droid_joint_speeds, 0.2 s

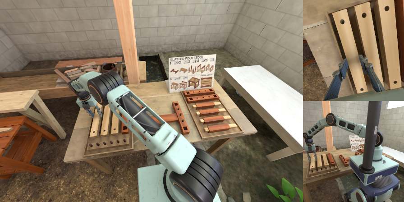R joints -40 68 6 54 -7 59 46, 518 449 773, 0 0 -100, 0 -100 0, 43. Torso joints 324. Base. Camera -3 124 1457, 65 -10 -75, -15 -99 0

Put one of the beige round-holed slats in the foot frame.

[0.01, -0.07, 0.00, 0.07, 0.01, 0.00, 0.01, 0.76, 0.001, 0.000, 0.000, 0.00]
